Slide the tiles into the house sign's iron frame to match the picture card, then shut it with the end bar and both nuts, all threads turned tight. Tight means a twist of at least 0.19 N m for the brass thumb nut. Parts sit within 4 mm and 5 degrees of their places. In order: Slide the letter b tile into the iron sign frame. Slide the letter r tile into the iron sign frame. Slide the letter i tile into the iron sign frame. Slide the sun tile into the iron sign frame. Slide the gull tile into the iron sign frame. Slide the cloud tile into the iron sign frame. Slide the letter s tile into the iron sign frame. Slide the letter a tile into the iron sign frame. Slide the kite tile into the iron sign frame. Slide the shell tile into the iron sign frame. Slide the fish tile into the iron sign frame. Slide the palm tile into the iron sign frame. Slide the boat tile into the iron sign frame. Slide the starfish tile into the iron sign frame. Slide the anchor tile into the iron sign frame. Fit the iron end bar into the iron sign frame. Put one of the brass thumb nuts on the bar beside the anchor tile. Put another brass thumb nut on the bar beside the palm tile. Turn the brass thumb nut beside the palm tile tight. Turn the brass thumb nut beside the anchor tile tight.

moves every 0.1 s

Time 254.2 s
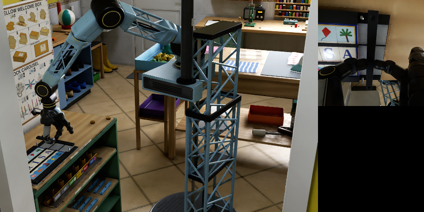C523 R370731679502600505534495594010t500481659i530601674m500515660r470600674e444575664

R495501488500500499500
R497501492
R499501496
R499501498499501500500
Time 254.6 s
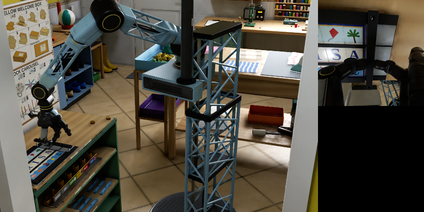C523 R368732675503600505534494594010t500481659i530601674m500515660r470600674e444578662

R500502499
R500502500
R500502500
R500502500
